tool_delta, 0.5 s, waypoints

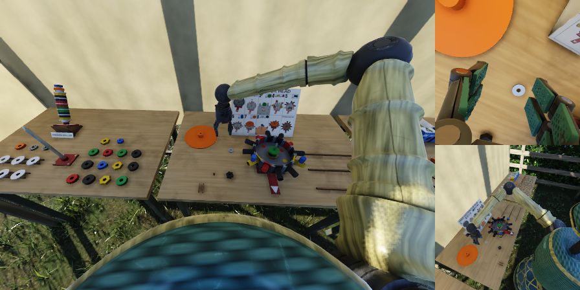R 32 570 621, 1 100 -1, 99 -1 13, 64. Base. Head -4 48. Camera 1493, 0 74 67, 100 0 0

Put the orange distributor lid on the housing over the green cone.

R599368560501501500500 B500500500
